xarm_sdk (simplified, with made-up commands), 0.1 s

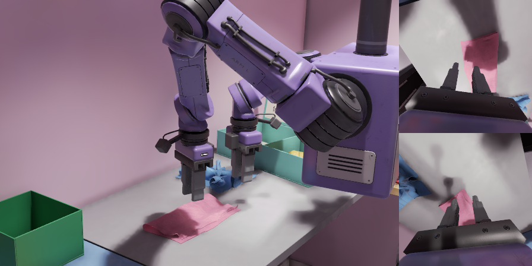R 355 -88 102, 0 0 -100, -84 54 1, 34. L 400 98 112, 0 -1 -100, 84 -54 1, 33. Base. Camera -162 1193 625, 43 -86 -29, -89 -45 2
right.set_servo_cartesian([355.2, -87.5, 102.0, 179.7, -0.1, -122.9])
right.set_gripper_position(305)
left.set_servo_cartesian([400.4, 98.4, 111.9, 179.7, 0.4, 57.2])
left.set_gripper_position(302)
base.move(0.0, 0.0, 0.0)

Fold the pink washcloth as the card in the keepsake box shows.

right.set_servo_cartesian([355.1, -87.7, 101.7, 179.7, -0.1, -125.9])
left.set_servo_cartesian([408.5, 93.0, 111.8, 179.9, 0.6, 54.2])
